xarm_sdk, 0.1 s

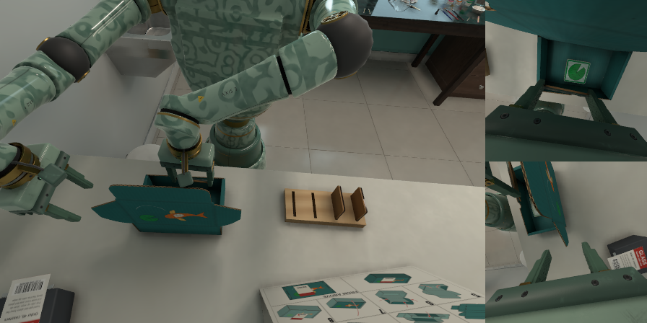R 611 -186 228, -11 21 -97, 98 18 -8, 60. L 472 -8 156, 1 -1 -100, 11 -99 1, 80. Base. Camera 759 158 682, -57 -8 -82, -21 98 5
right.set_servo_cartesian([611.0, -185.9, 227.7, -175.5, -13.3, 99.6])
right.set_gripper_position(460)
left.set_servo_cartesian([471.7, -7.6, 155.8, 179.2, -0.7, 6.5])
left.set_gripper_position(614)
base.move(0.0, 0.0, 0.0)

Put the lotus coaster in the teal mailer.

right.set_servo_cartesian([610.9, -185.4, 227.8, -175.5, -13.3, 99.6])
left.set_servo_cartesian([479.6, -44.0, 145.2, 179.8, 0.2, 10.5])
left.set_gripper_position(576)
base.move(-0.1, 0.1, 0.0)
